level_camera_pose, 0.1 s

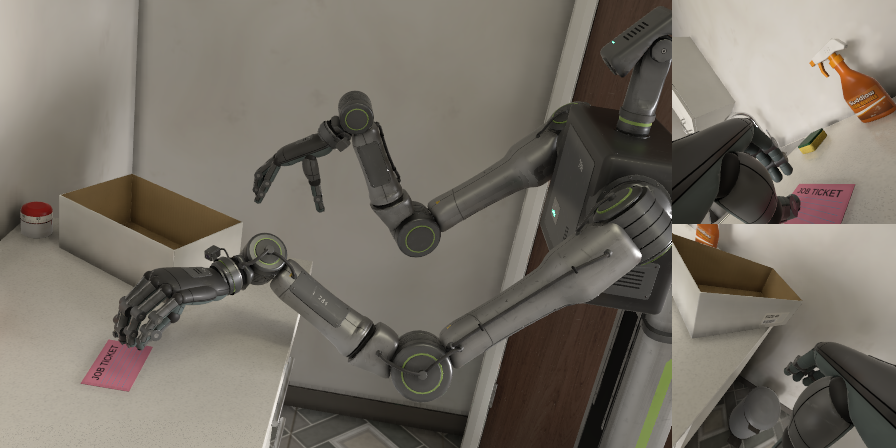R -5 692 1631, 0 100 0, -100 0 9, 114, tips 18 -13 147, 25 124 148, 5 125 149, -15 125 145, -33 123 122. L -224 729 1094, -49 77 -41, 60 63 49, 26, tips 18 -34 148, 25 -77 149, 5 -77 149, -15 -79 145, -33 -81 130. Camera 783, 6 41 91, 99 -14 0
R499673658500600500400500509114t500500500i500500500m500500500r500500500l500500500 L444682524451577459560563549026t500500500i500500500m500500500r500500500l500500500

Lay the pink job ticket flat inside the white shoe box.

L437682520447573456556569546026
